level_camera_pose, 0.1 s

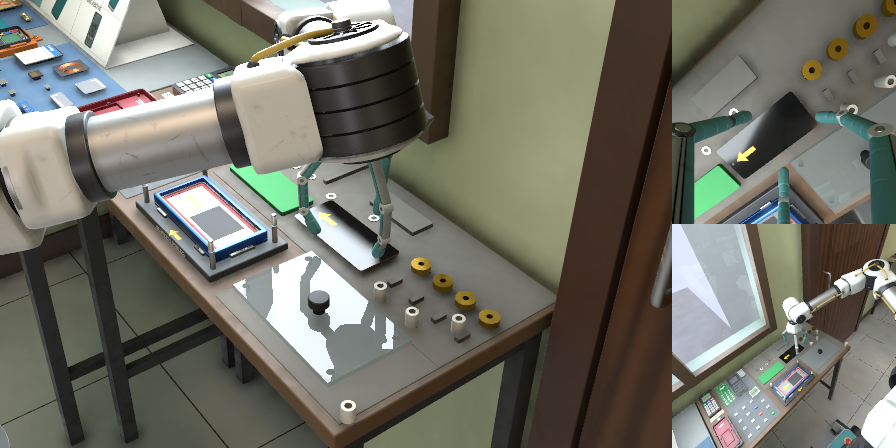R 34 741 1003, 0 100 0, -54 0 -84, 98, tips 0 -56 200, 47 27 199, -49 28 200. Base. Camera 782, 0 59 81, 100 -1 0
R509685501500600500446500416098t500500500i500500500m500500500 B500500500

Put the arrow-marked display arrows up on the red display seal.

R510688501500600500460500408091t500505500i494496500m507496500
